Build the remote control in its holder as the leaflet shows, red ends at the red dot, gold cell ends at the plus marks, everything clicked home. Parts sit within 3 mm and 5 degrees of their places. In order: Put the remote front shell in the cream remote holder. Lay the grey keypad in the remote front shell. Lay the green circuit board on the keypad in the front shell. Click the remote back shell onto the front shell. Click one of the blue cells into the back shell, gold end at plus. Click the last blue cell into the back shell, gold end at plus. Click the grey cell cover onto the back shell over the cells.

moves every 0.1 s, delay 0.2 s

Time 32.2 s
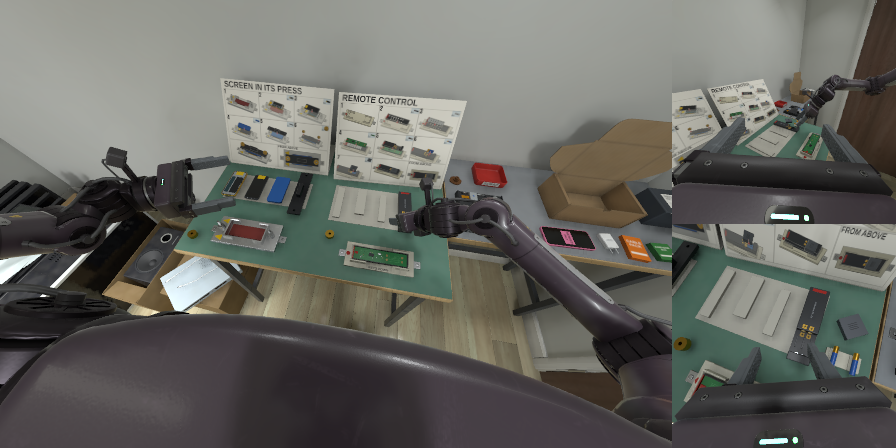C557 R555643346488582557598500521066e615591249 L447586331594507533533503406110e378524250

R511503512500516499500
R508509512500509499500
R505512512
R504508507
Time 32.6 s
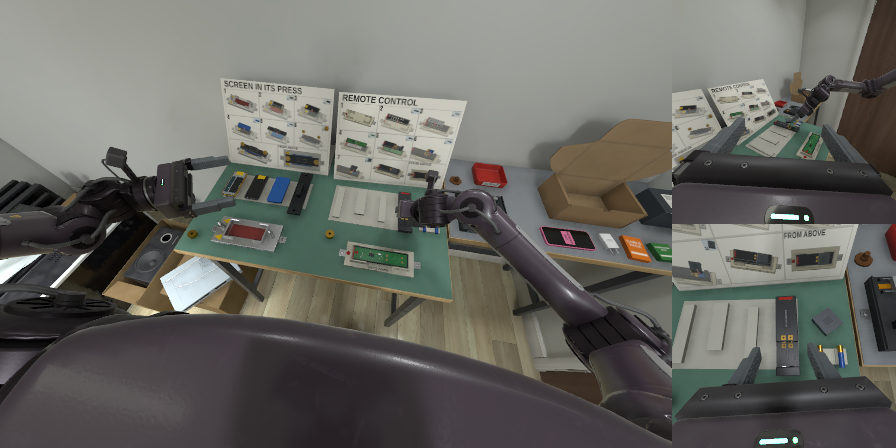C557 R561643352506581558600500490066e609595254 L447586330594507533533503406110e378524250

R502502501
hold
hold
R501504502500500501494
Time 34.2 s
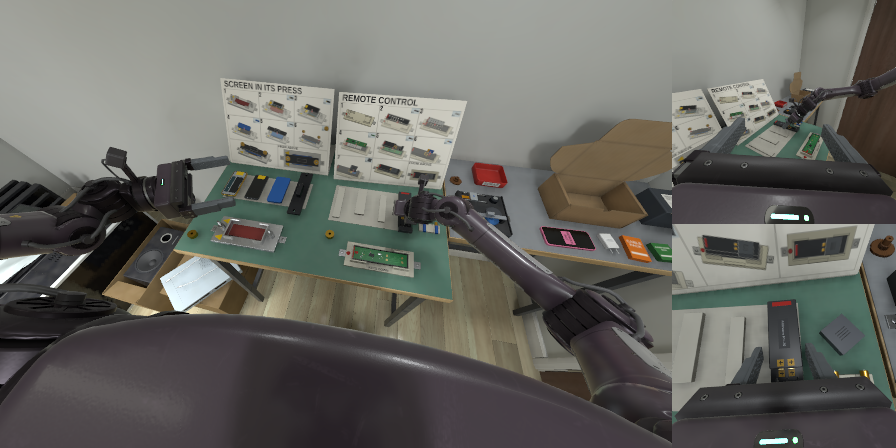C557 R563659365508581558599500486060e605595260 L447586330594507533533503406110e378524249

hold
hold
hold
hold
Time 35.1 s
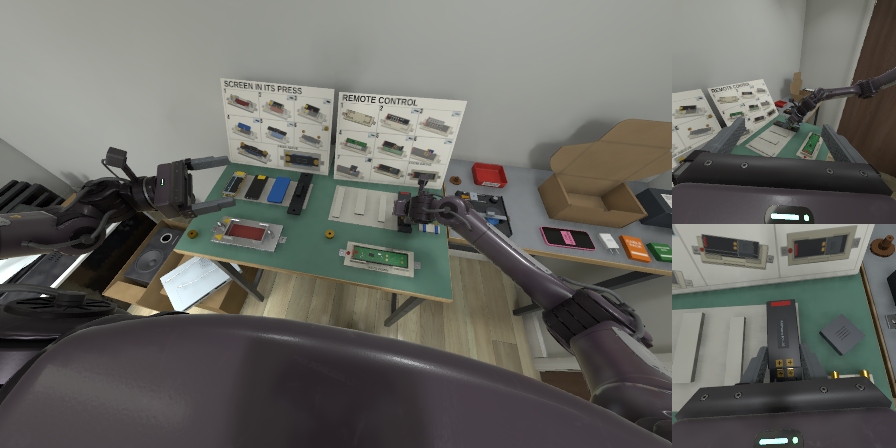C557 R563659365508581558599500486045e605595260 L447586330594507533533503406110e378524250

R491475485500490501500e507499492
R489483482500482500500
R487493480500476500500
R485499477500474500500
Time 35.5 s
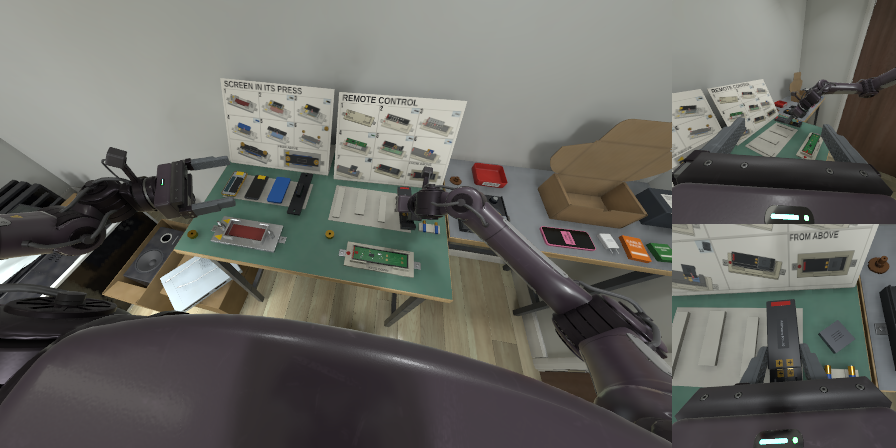C557 R560648361502581558600500497045e607594258 L447586330594507533533503406110e378524249

R484500474500474500500
R483499473500474500500
R483499473500474501500
R483499473500474501500
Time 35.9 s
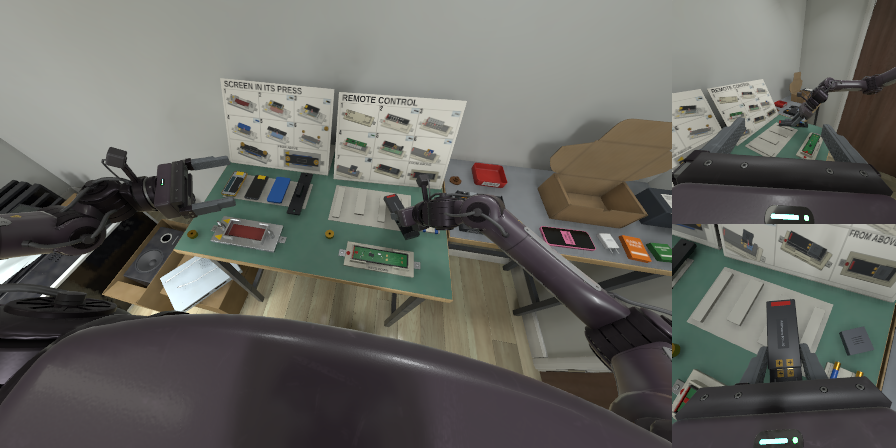C557 R553647350479581555593500536045e614590252 L447586330594507533533503406110e377524250

R483499472500473500500
R484499472500474500500
R485500472499474500500
R484500471499474500500
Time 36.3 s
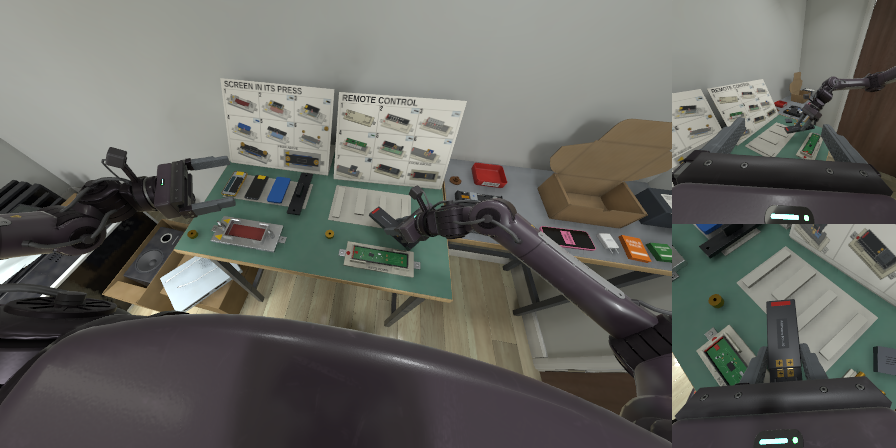C557 R546647340461581544575500566045e618586249 L447586330594507533533503406110e378524250

R485499471500474500500
R487499474500475500500
R490500478500477500500
R492503483500484501500
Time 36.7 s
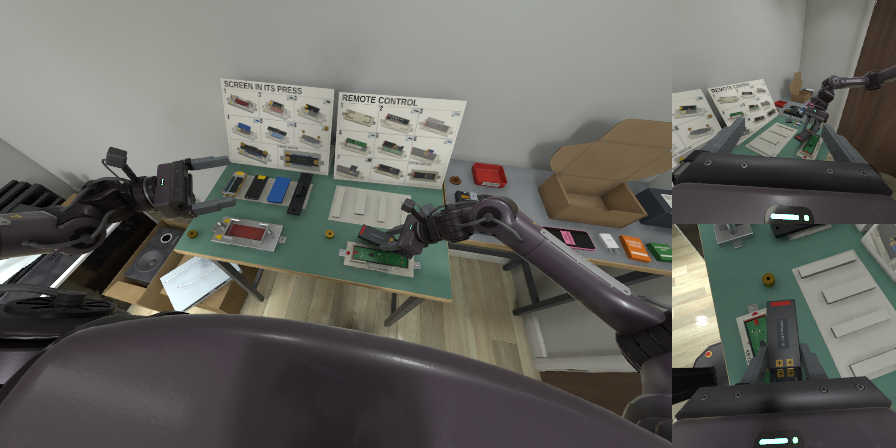C557 R539647326446581522538500592045e619584250 L447586330594507533533503406110e378524250

R495506488500491501500
R497511492500496500500
R499514495
R500509498500500500500
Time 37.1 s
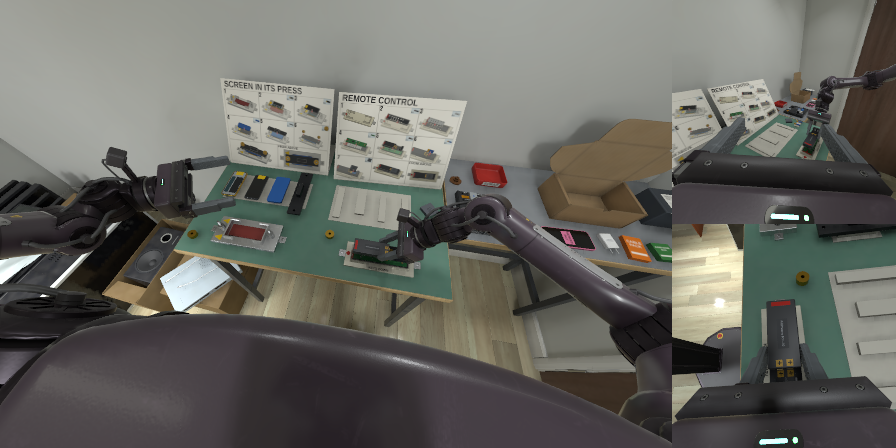C557 R536649320442581511518500598045e618584252 L447586330594507533533503406110e378524250

hold
hold
hold
R502503499500500499500
R503506499
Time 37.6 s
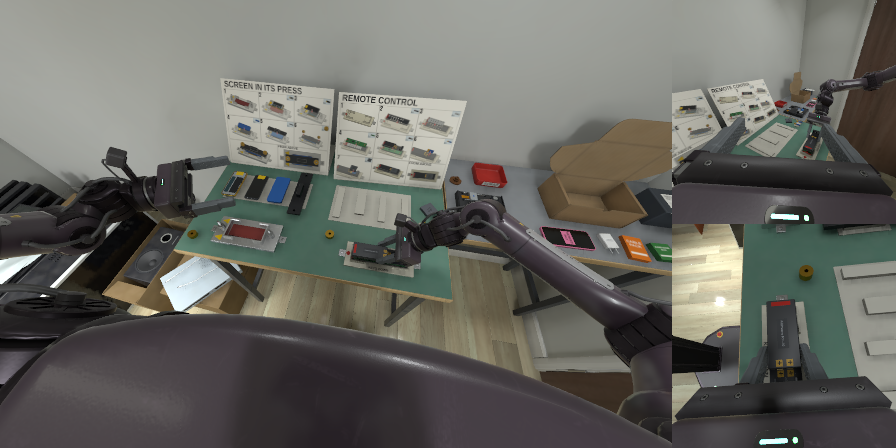C557 R535653319442581510517500599045e617585252 L447586330594507533533503406110e378524250

R502506499
R501506499
R501507499
R502508498
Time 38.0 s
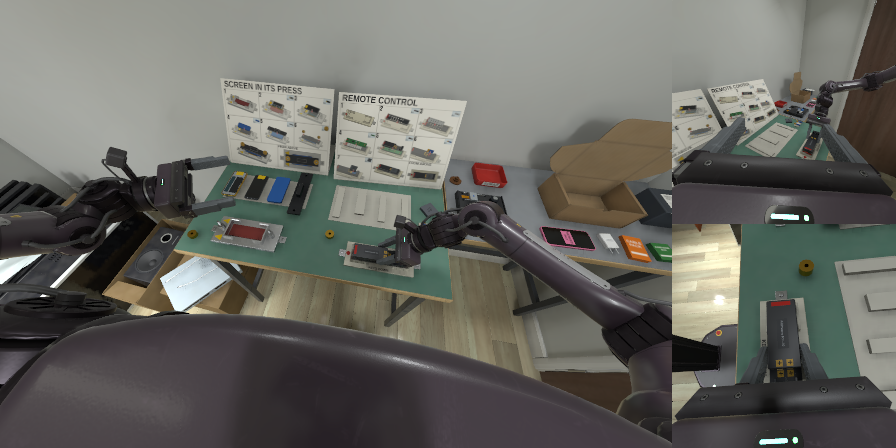C557 R536655319443582510517500599045e617586253 L447586330594507533533503406110e378524250

R503512498
R503515498
R504516498
R504516497499500498500
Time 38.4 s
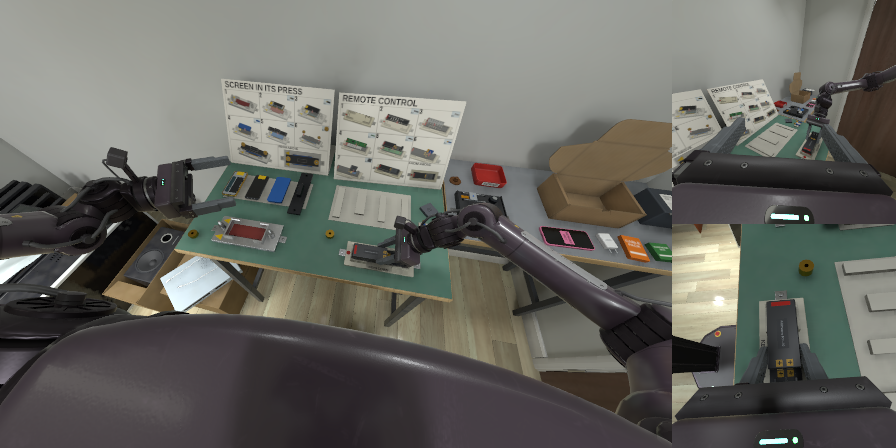C557 R536656321442581510517500599045e617586254 L447586331594507533533503406110e378525251

R503515498
hold
R503514498
R503511498
R502507498
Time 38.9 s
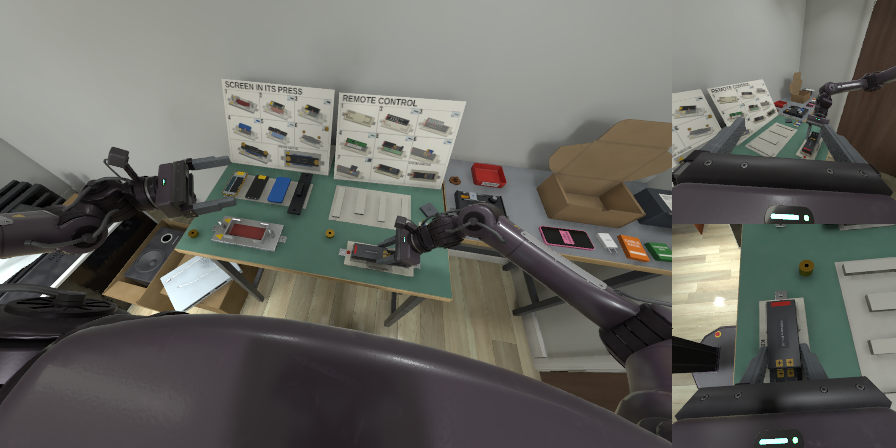C557 R536656321442581510517500599045e617586254 L447586331594507533533503406110e378525251

R502503498
R501499498499500498512
hold
R501499498
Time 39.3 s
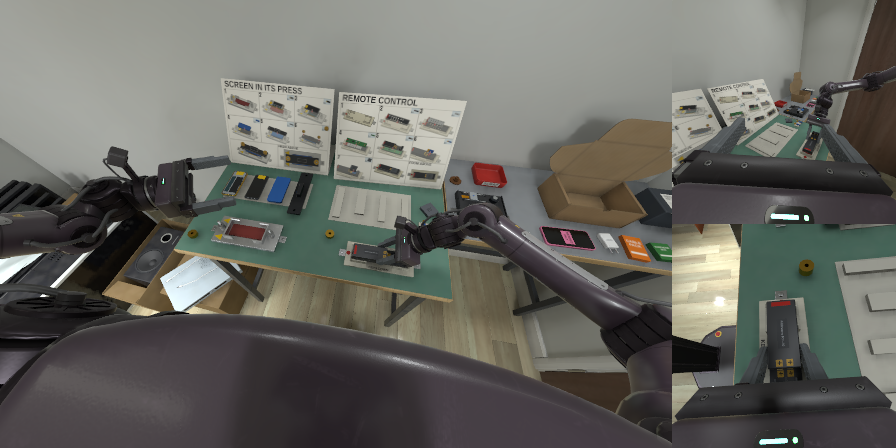C557 R536656320442581510517500599045e617586253 L447586331594507533533503406110e378525250

hold
R501497498
R501489499
R503481500501501500473
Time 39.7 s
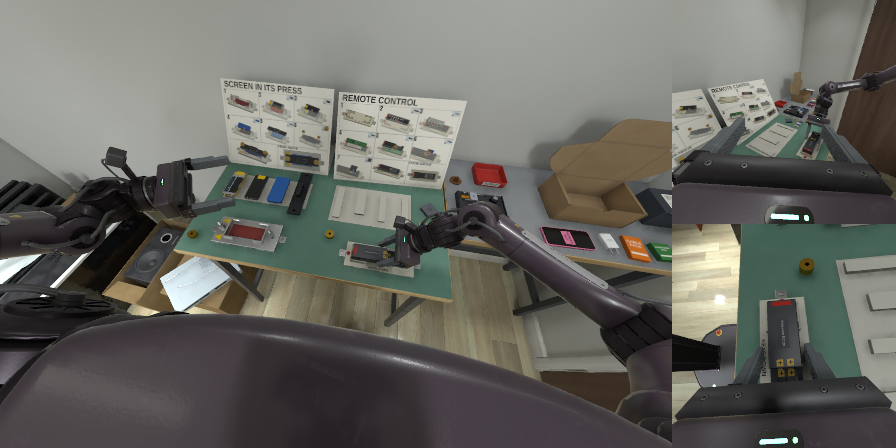C557 R536656319443582509517500599057e617586253 L447585330594507533533503406110e378524250

R509478502501506500500
R516479505500512500500
R520485507500518500500
R522493508500523500500
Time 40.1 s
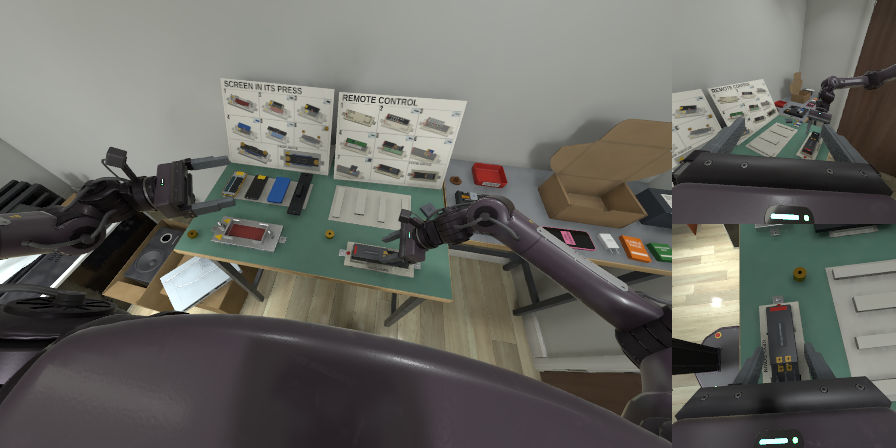C557 R537649320444582512521500598057e619583251 L447586330594507533533503406110e378524249

R525498509500525501500
R527498510500526501500
R529498510500526500500
R529498510500525500500
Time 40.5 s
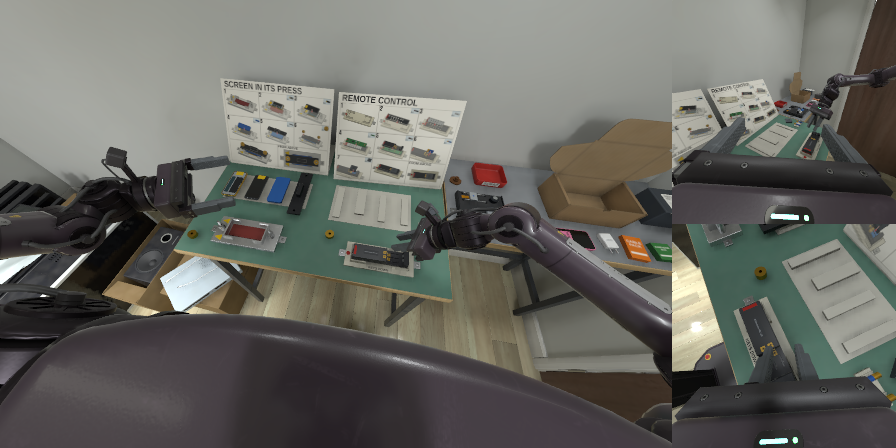C557 R547645324450582529551500586030e624580243 L447586330594507533533503406110e378524250

R529498509500525500500
R529498508500526500500
R529498508500526499500
R529497508501525499500
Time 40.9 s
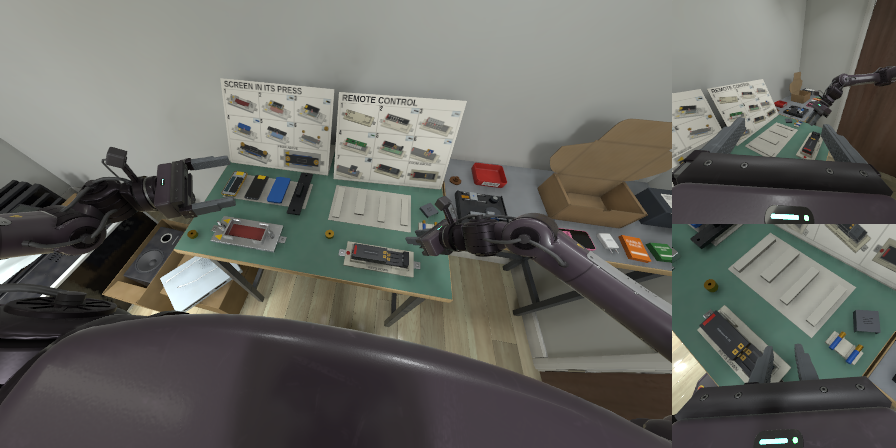C557 R561644330468582547583501555030e627578236 L447586331594507533533503406110e377524250

R530497508501526500500
R530498508500526500500
R528498507500525500500
R526499507500524500500
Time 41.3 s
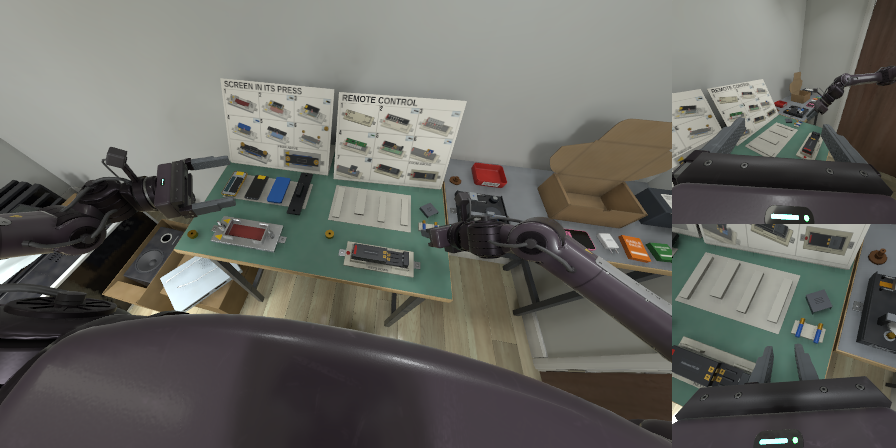C557 R574643334489582556598500518030e628577234 L447586331594507533533503406110e377524250

R521502506500519500500
R516504507500513499500
R511509508500507499500
R506512509500502500500
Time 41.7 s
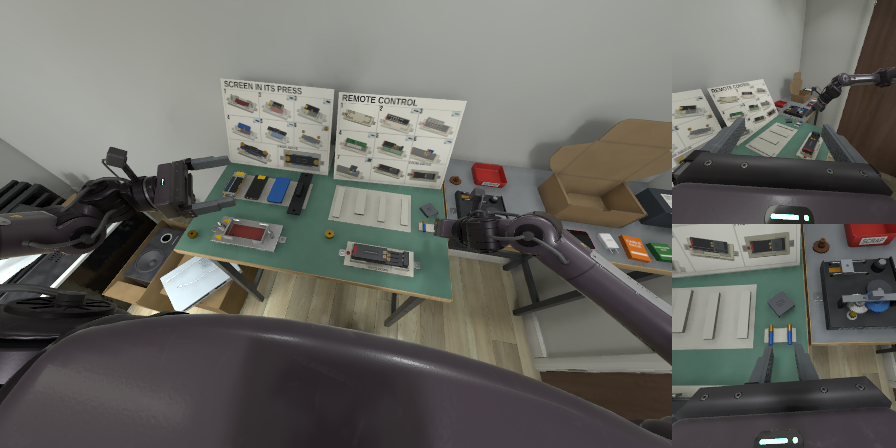C557 R584643337508582557599500486030e626579236 L447586331594507533533503406110e377524250

R502509505
hold
hold
hold
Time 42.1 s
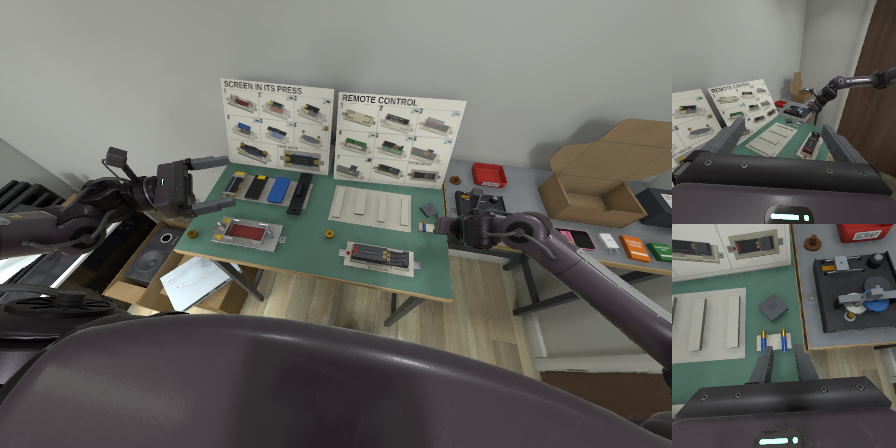C557 R587647341510582556598500482030e625582238 L447586331594507533533503406110e377524250

R501505502500500500494
R502511507
R502515511
R502517512501500500500
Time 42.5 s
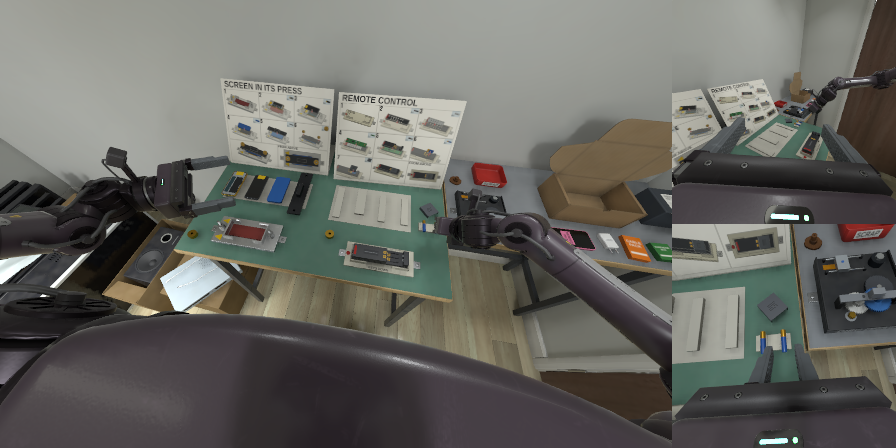C557 R587649342510582556598500483030e624582238 L447586331594507533533503406110e378524250

R501516510
R502513508
R502510507
R502508505
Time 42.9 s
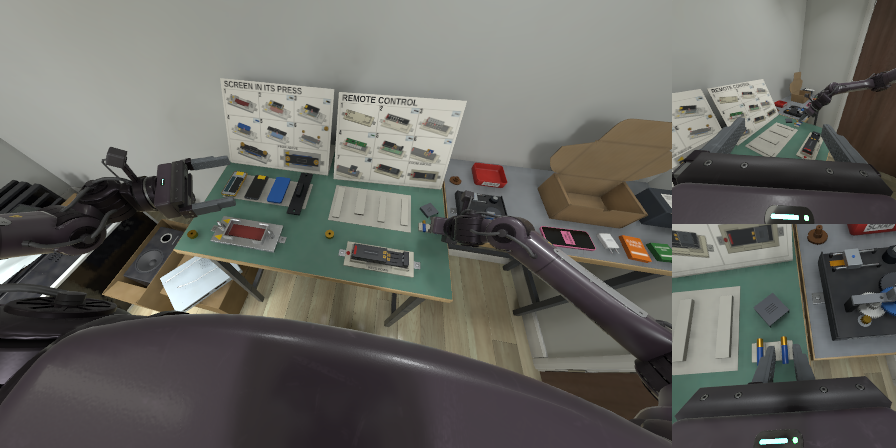C557 R587656346510582556598500482024e622586241 L447586331594507533533503406110e377524250

R501505503
hold
hold
R501499498500500500484
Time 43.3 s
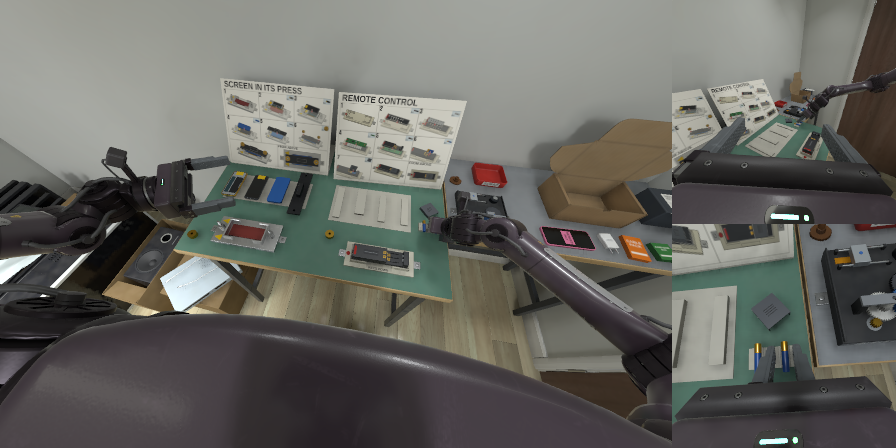C557 R588660349510582557598500483024e620587243 L447586330594507533533503406110e377524250

hold
hold
hold
hold
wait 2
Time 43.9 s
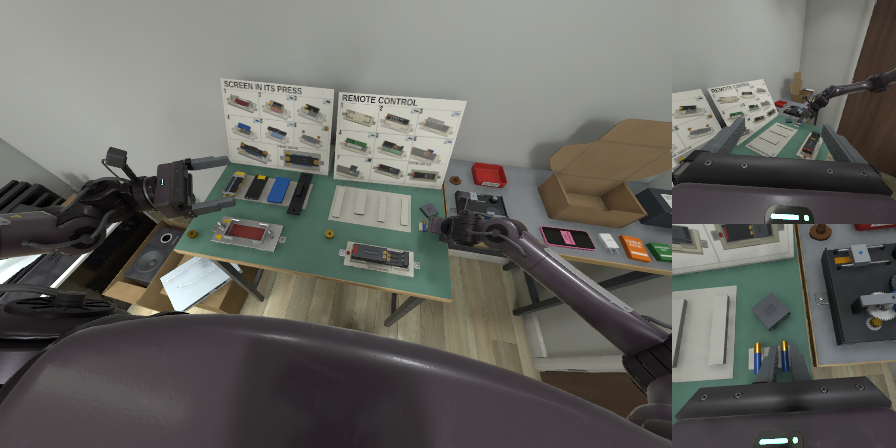C557 R588660349510582557598500483010e620587243 L447586330594507533533503406110e377524250

R500499499500500500497
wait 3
R501489499
R500478498500499500500
R494472495501495500500
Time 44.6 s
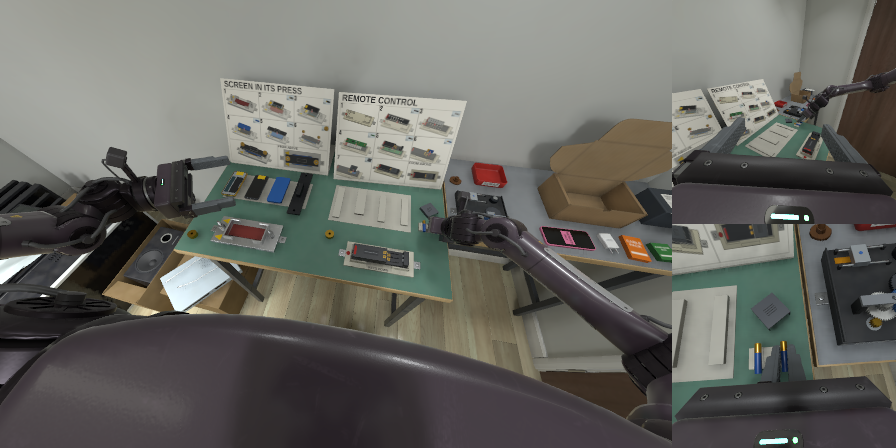C557 R588659349510582556598500483009e620587243 L447586330594507533533503406110e377524250

R486474490500489500500
R482482488500482500500
R480492488500476500500
R478497486500474500500
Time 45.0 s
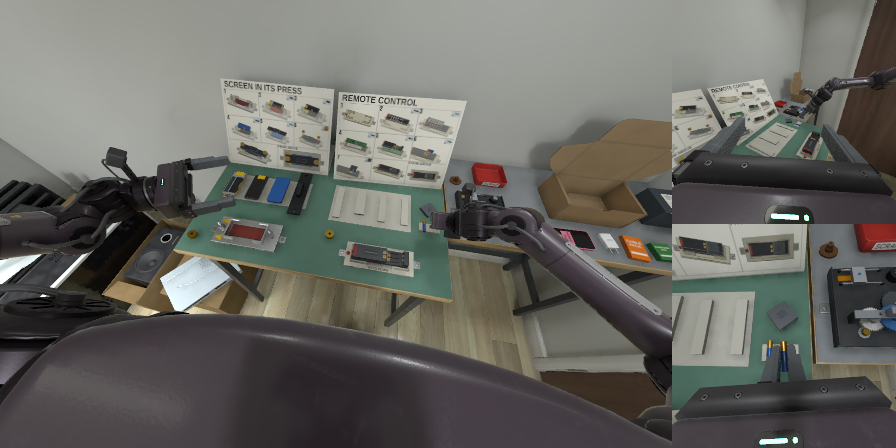C557 R583648346503582558600500495009e623583242 L447586330594507533533503406110e377524250

R476498484500474500500
R475499483500473501500
R475498482500473501500
R475498481500474500500
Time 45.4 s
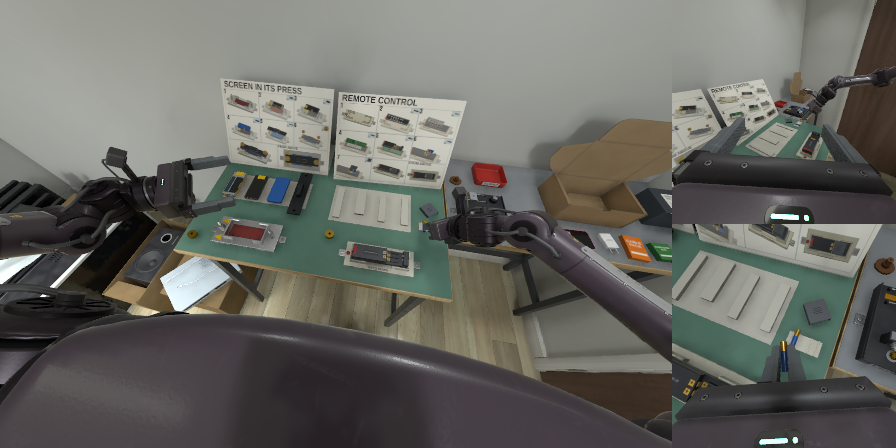C557 R573647340481582554594500534009e626579238 L447586331594507533533503406110e377524250

R475498481500474500500
R475498481500473500500
R476498481500473500500
R477499481500474500500
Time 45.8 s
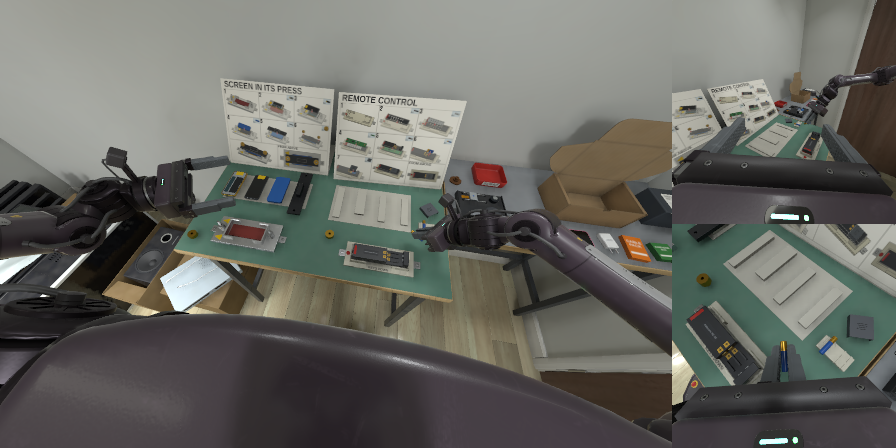C557 R562646332461582542573500569009e627578238 L447586331594507533533503406110e377524250

R477498481500474500500
R480499482499475500500
R484500485499477500500
R487502488500483501500
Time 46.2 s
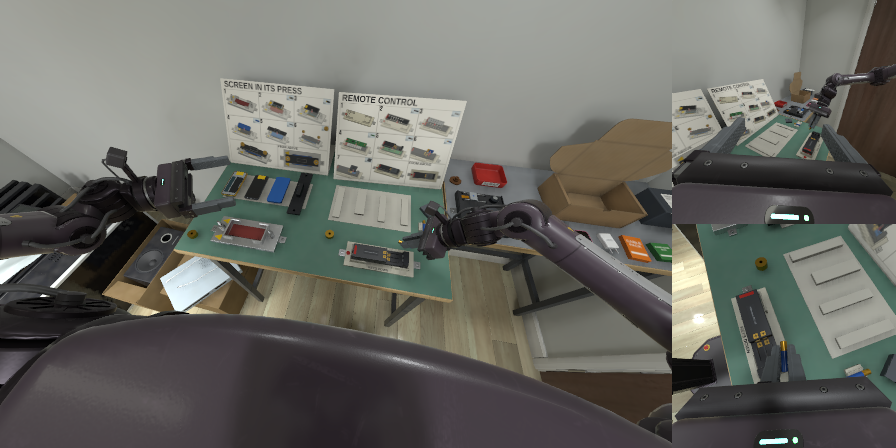C557 R552646324447582523539499592009e625578243 L447586331594507533533503406110e377524250

R491505491500490501500
R495510493500495500500
R497513497
R499509498
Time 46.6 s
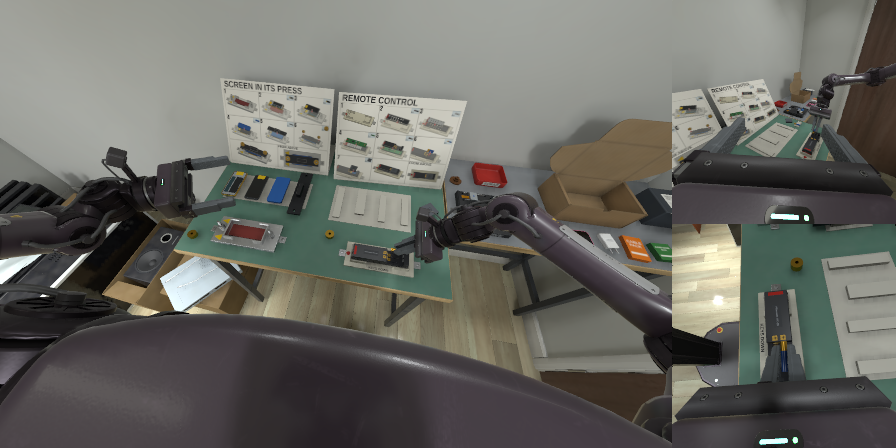C557 R546648319443582510518500598009e623579248 L447586330594507533533503406110e378524250

hold
R501500499
hold
R501500499
R501503500
R502506501500500499500
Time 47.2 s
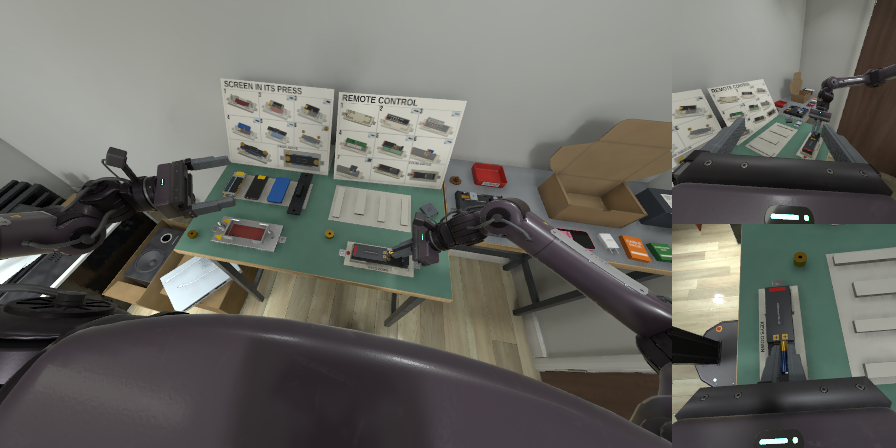C557 R546651319443582510517500598009e622581249 L447586330594507533533503406110e378524250

R502506500
R501505500500500500507
hold
hold
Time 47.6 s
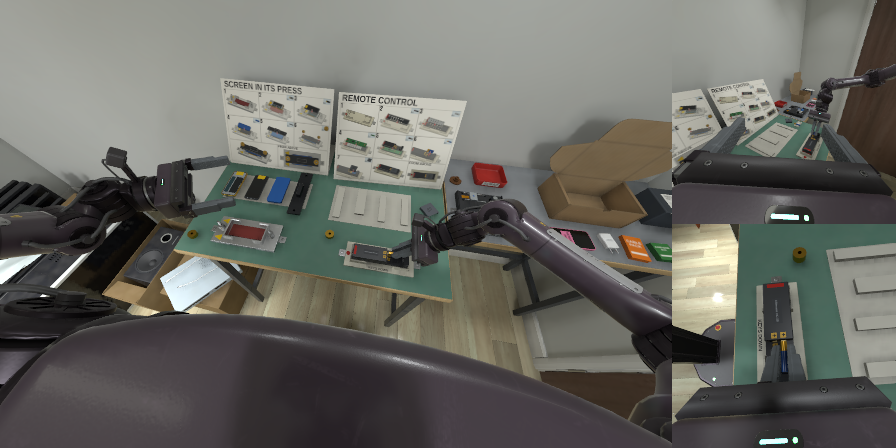C557 R546653320444582510517500598009e621581249 L447586331594507533533503406110e377524250

hold
hold
hold
hold
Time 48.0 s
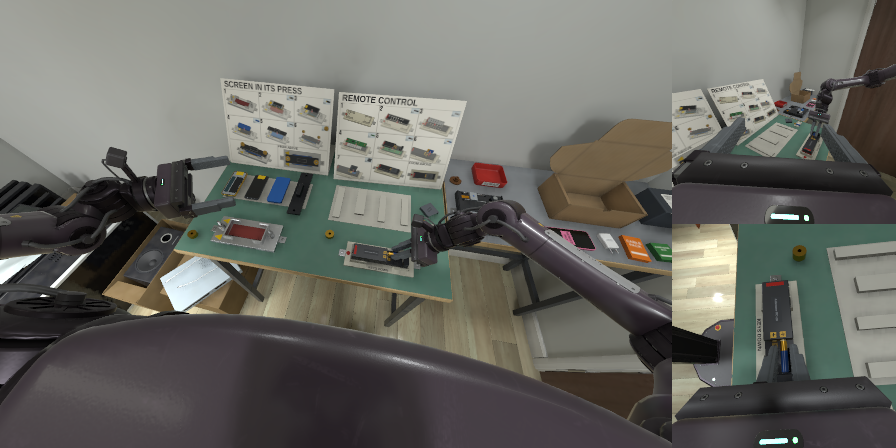C557 R546654320444582510517500598016e621581249 L447586330594507533533503406110e378524250

R500494499
R499489499500500500484
R500492499
R500497498
hold
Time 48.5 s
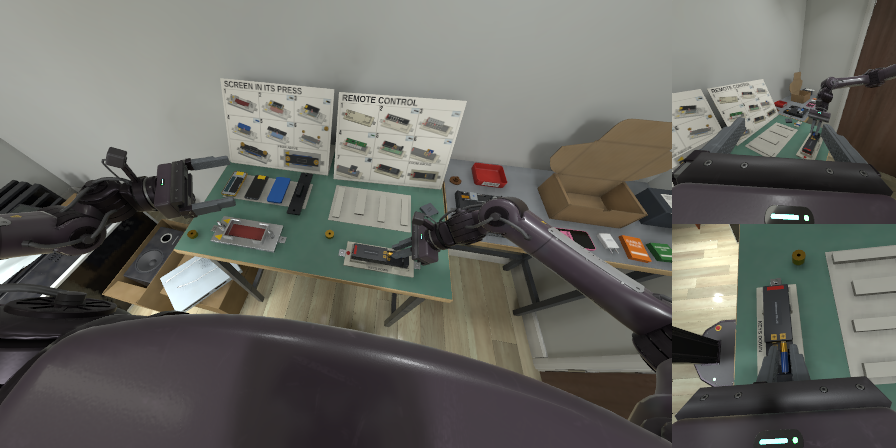C557 R546651320444582510518500598016e621581250 L447586330594507533533503406110e377524250

hold
hold
R501501499
R501505499
R500508498
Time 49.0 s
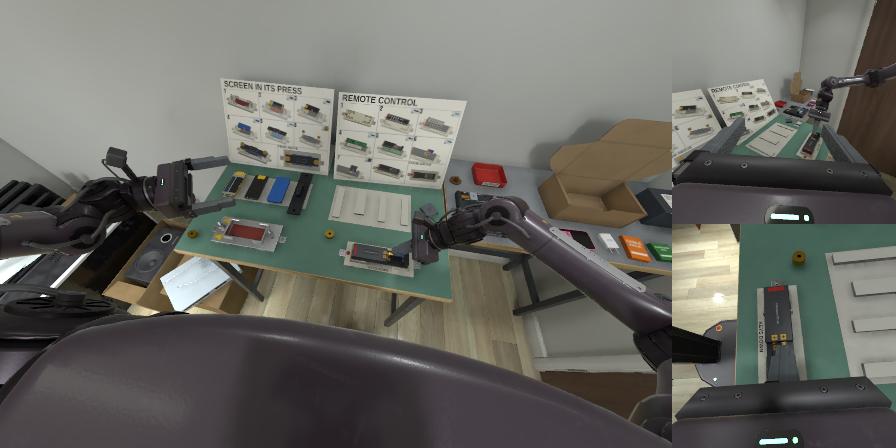C557 R546651320444582510517500598000e622581250 L447586330594507533533503406110e377524250

R501510498
R501513498
hold
R502509498
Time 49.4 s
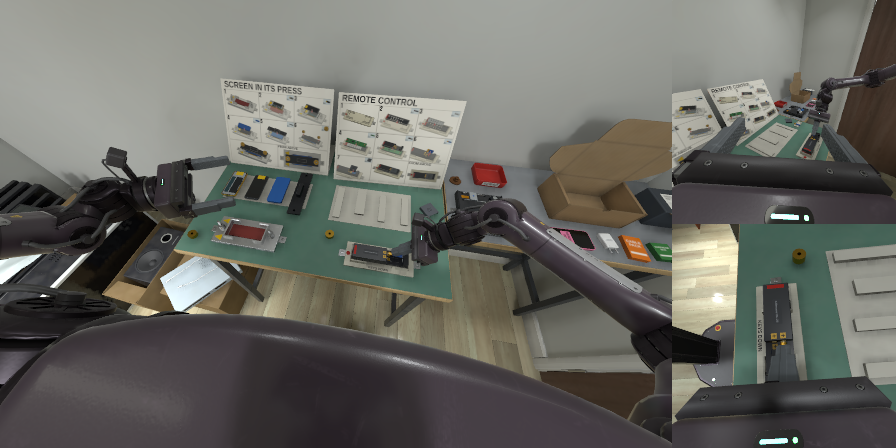C557 R546653320444582510517500598000e621581250 L447586331594507533533503406110e377524250

hold
hold
R501499498
R502488499499501499530
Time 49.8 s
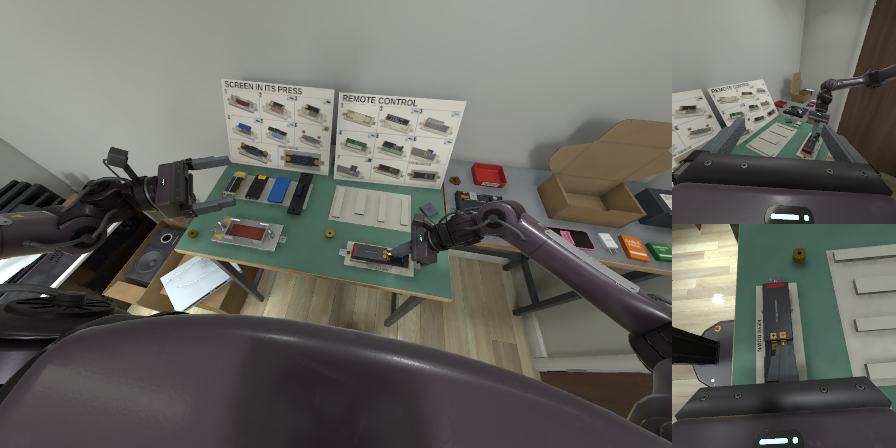C557 R546654321443581510517500599000e621582250 L447586331594507533533503406110e378525251

R506476503500505500500
R510471505500510500500
R511479506500516500500
R511491508500522500500
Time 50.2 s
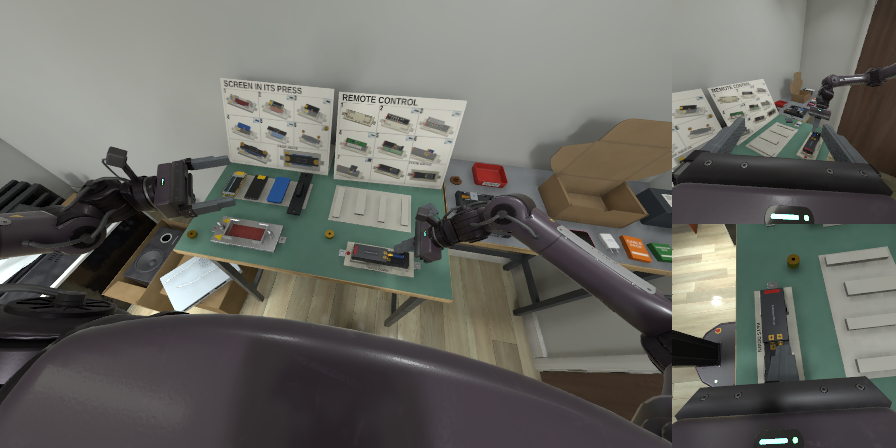C557 R548647321444582513523501597002e622579248 L447586330594507533533503406110e377524249

R513497510500526500500
R516498511501527500500
R517499511501526500500
R517499511500525500500
